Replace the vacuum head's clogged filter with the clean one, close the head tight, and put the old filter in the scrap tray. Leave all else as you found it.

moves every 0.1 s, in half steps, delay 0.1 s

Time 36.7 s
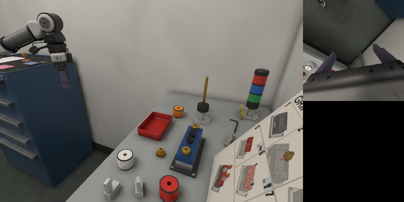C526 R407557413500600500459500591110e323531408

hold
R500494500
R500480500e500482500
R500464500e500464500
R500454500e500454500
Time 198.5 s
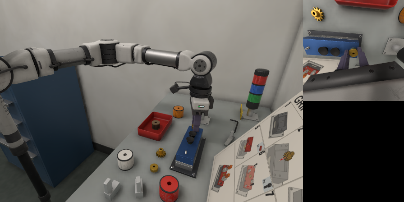C526 R537586370500600499514501599025e457525412

R500500500500502500514
R500500500500502500513
hold
hold
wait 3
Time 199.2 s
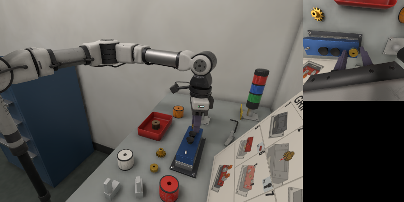C526 R537586370500600499515501599038e457525412

hold
R498490500500498500500e500502502
R495478497500492500504
R486472489500472500500
R476470479500448500500
R464478468500424500500
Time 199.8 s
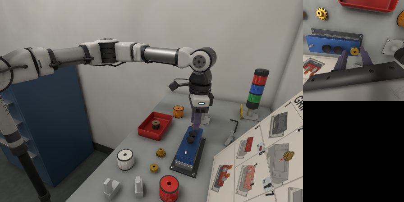C526 R536582369500600499506501600038e456524412

R457488461500410500500
R451494458500402500500
R451496460500400502500
R451498460500400502500
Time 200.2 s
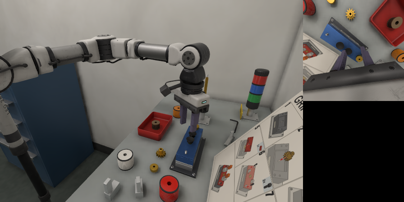C526 R527579361500600500446500584042e454521415

R451502458500400500500
R449506457500398500500
R451508458500398500500e495504505
R451510458500400500500
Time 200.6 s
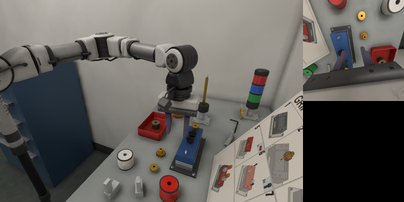C526 R516579352500600500403500525042e452519416

R451514458500400502500
R453516460500400502500
R454518462500404500500
R462526468500420500500
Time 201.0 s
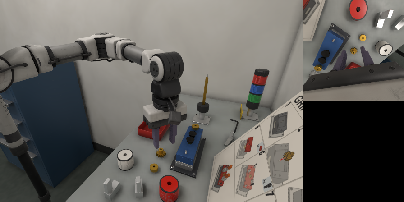C526 R504582342500600501416500446042e452520416

R470532476500440500500
R484530487500464500500
R493522493
R498512498
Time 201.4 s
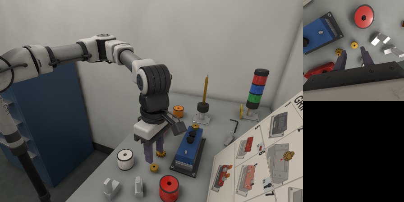C526 R499589338500600501442500418042e453522415

R500504500500500500500
hold
hold
hold
R502508500
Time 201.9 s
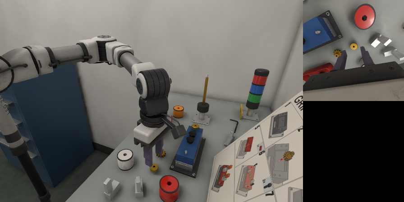C526 R499590338500600501443500418042e453522415

R500518498
R500528498498500500500
R500534498
R500534500
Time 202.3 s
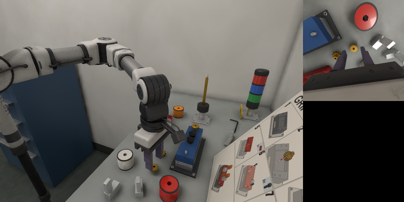C526 R499594338500600500443500418042e454524415

R498528500
R500518498
R500512498
R500506500
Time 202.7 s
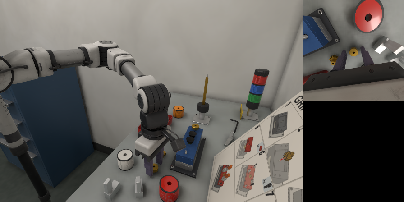C526 R499600337500600500443500418042e454528414

hold
R500500500500500500460
R500500500500500500460
R500500500500500500460
R500500500500500500462
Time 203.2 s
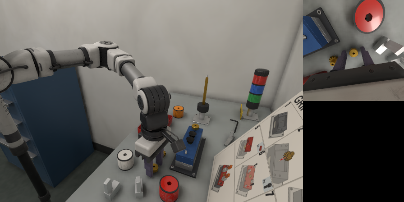C526 R499600337500600500443500418037e454528414

hold
hold
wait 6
R500486500
R500470500
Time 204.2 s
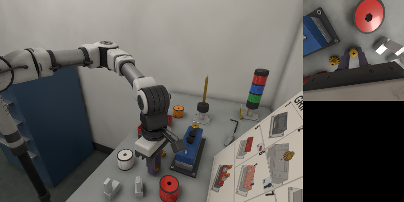C526 R499599337500600500443500418024e454527415

R502452502500494500500
R506442501500484500500e498478502
R514448503500460500500
R522464502500438500500
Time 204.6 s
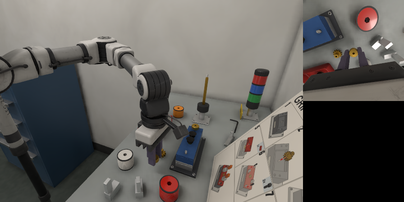C526 R500588338500600499455500411024e453523415

R528478504500422500500
R530486504500414500500
R532488504500410500500
R532486504500410500500
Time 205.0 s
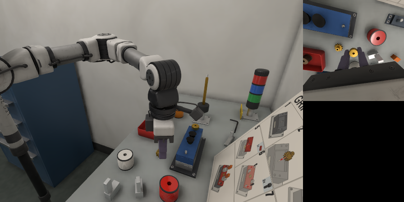C526 R507584339500600500515500401024e455520413

R530486504500410500500
R530488504500410500500e510494490
R532488504500408500500e510494490
R532488504500408500500e513494486
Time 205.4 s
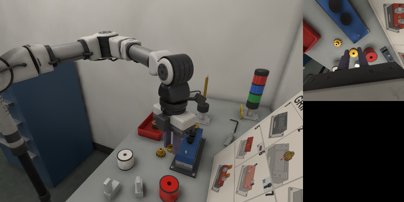C526 R513581339500600499574499433024e457518411

R529488506502410500500
R529488506500410500500
R530490504500414500500
R526494503500422500500
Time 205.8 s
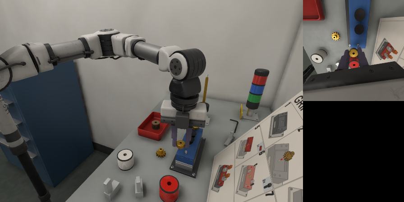C526 R520579340500600499600500492024e460516408

R520506504500442500500
R512514502500464500500
R504516499500484500500
R502514498
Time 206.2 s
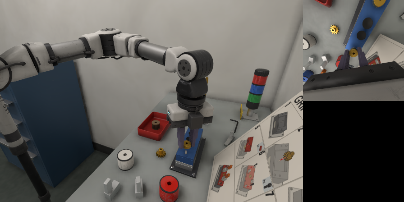C526 R523581341500600499597500523024e461516407

R500508500
hold
hold
R500500500
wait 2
R498502500502498500500
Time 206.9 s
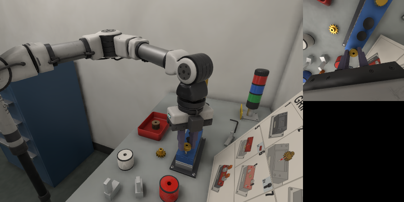C526 R523582341500600499597500522024e461517407

R498506500
R500508498
R500508498
R500508500
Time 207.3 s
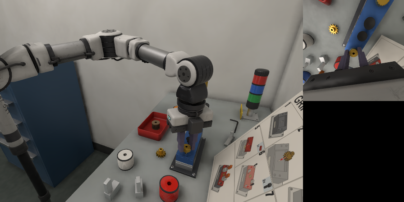C526 R523584340500600500597500523024e462517406

hold
hold
hold
R500504500
R500506500500508500500
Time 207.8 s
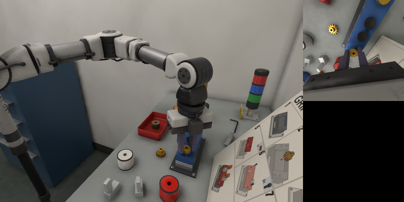C526 R523584340500600500597500523024e462518406

R500506500500548500500
R500506500500590500500
R500506500500610500500
R500506500500612502500e500516502
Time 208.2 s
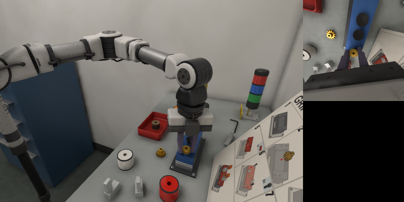C526 R523585340500600500598500480024e462518406

R498506500500614502500
R498506500500614500500
R498506500500614502500
R498506502500614502500
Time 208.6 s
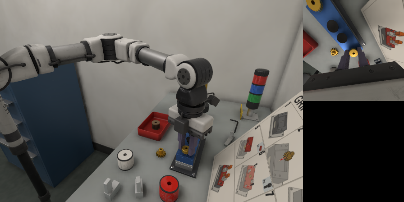C526 R523585340501600500560500420024e462520406

R498506502500616502500
R498506502502616502500
R498506502502614502500e497510504
R497506504500614502500
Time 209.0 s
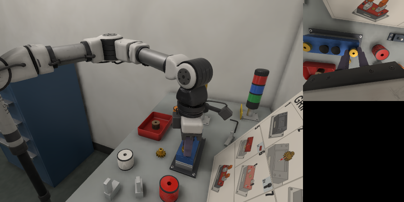C526 R523585340501600500470500405024e462521406

R497506504502614502500
R497506504502614500500
R497506504502614500500
R497506504502614502500
